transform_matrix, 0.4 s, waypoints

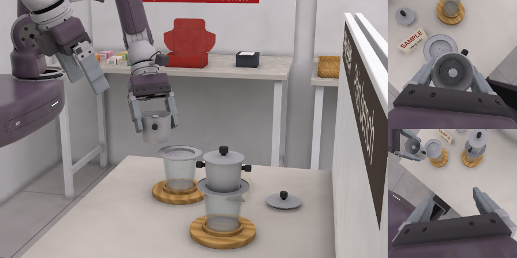R 310 -119 329, 27 34 -90, 73 -69 -5, 94. L 366 162 166, 30 -43 -85, -82 -57 0, 79. Base. Camera 684 -1040 521, -18 94 -28, 98 19 0
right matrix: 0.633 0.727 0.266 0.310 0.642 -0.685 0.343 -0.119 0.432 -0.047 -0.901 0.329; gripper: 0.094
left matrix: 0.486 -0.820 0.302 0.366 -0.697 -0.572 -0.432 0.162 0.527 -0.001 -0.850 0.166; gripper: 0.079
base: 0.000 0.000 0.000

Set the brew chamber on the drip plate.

right matrix: 0.633 0.727 0.267 0.310 0.642 -0.685 0.343 -0.119 0.432 -0.045 -0.901 0.329
left matrix: 0.487 -0.819 0.302 0.386 -0.696 -0.573 -0.432 0.154 0.527 0.000 -0.850 0.165; gripper: 0.069
